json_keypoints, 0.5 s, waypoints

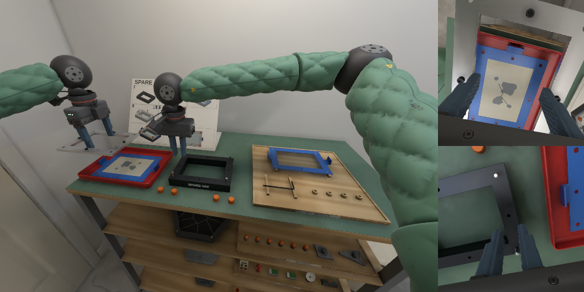R 625 69 77, 0 1 -100, 29 96 1, 20. L 686 338 115, 0 0 -100, 96 -28 0, 79. Base. Camera 151 -8 378, 85 -11 -51, -13 -99 0
{"right": {"points": [624.8, 68.2, 196.9, 619.5, 49.7, 76.7, 630.8, 87.8, 77.0]}, "left": {"points": [685.7, 337.5, 235.2, 733.4, 323.8, 115.3, 638.7, 351.5, 115.1]}, "base": [0.0, 0.0, 0.000]}

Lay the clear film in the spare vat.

{"right": {"points": [613.2, -75.5, 196.9, 607.5, -94.5, 76.9, 618.8, -56.4, 76.9]}, "left": {"points": [685.9, 338.9, 235.6, 748.4, 320.8, 115.7, 624.0, 357.1, 115.5]}}
